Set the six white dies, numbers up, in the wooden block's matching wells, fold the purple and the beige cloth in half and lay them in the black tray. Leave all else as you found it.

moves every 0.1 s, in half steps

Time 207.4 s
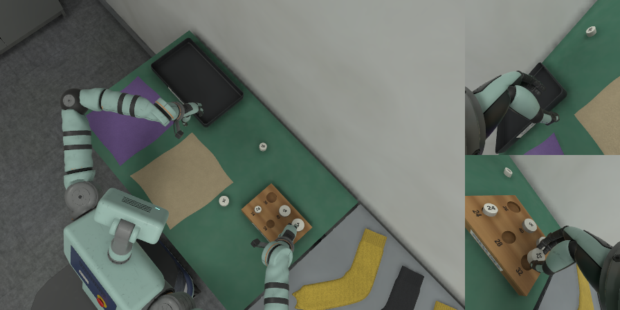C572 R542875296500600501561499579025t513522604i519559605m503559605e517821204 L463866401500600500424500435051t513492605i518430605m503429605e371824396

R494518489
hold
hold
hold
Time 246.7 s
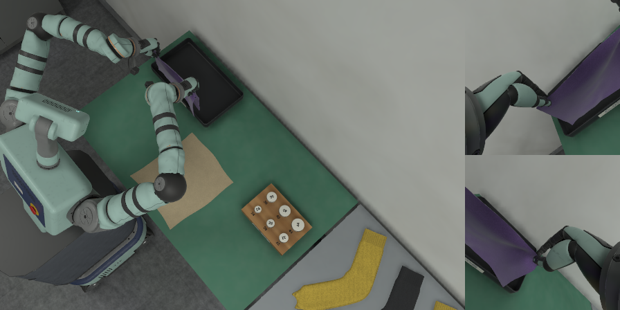C572 R466843417514598512574482565000t513532603i514544604m505538552e453801320 L433843453514598512426518435000t513463605i513453606m505462553e340814461

R571504561515500483500 L571504561515500483500
R571510561515500483500 L571508561515500483500
R571516559515500483500 L569514560515500483500
R566522556515500485500 L566520556515500483500
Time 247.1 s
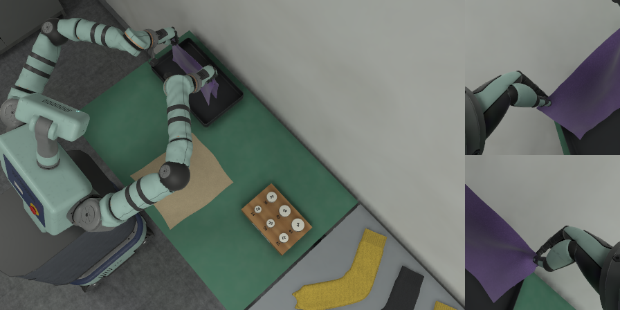C572 R483846431525595521571468562000t513532603i514544604m505538552e455808330 L449846467524595522429532438000t513463605i513453606m505462553e348822460

R561528553513500485500 L563524553513502483500
R559534552513500485500 L559530550513502483500e537536491
R554538548513500485500 L554536544511500486500e538534486
R539546533510500490500 L539542533508500490500e533538489
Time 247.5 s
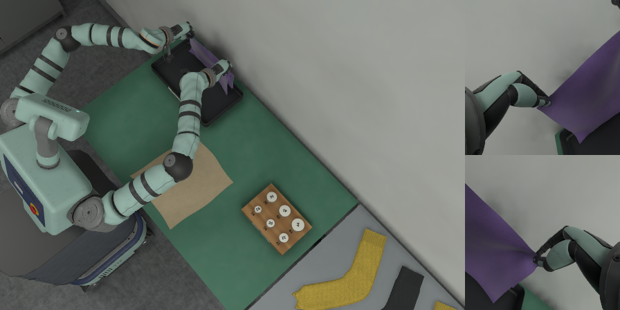C572 R495855442533590528568456559000t513532603i514544604m505538552e456818340 L462854479533590529432543441000t513464605i513453606m505462553e356829459

R520552518 L522548518
R493546495498500502500 L493546493498500500500
R470536473493500507500 L468540472493500507500
R456532462490500512500 L453532460490500512500
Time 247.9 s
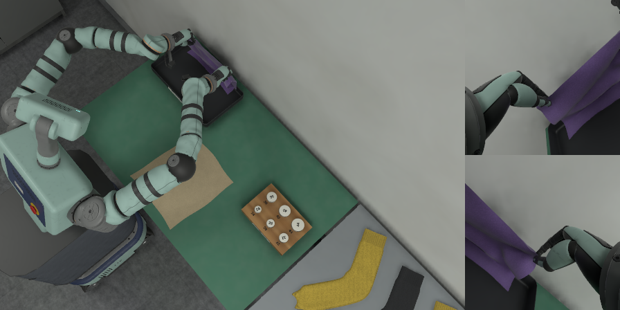C572 R494864441532591527569458560000t513532603i514544604m505538552e457822341 L461863478531591527431542440000t513464605i513453606m505462553e356834460

R451532459489500514500 L451532459489500514500
R453538460487500515500 L453540460487500515500
R458542463487500515500 L456544462487500515500
R459544465490500512500 L458544463488500513500
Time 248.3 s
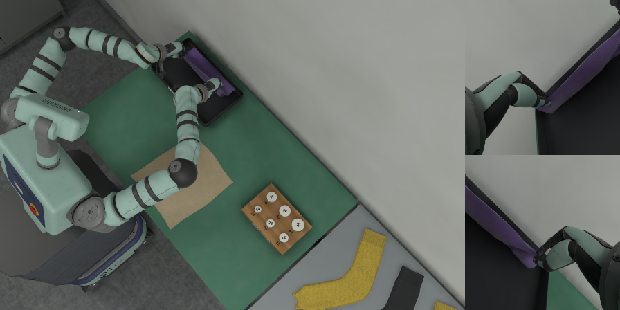C572 R483874432521596518573472563000t513532603i514544604m505538552e459821336 L450873468521596518428528437000t513463605i513453606m505462553e350835463

R461540467493500507500 L460542465492500510500
R463536469496500503500 L463540467e491506506
R468532470502500500500 L466536470e489508506
R470528473504500497500 L469530476
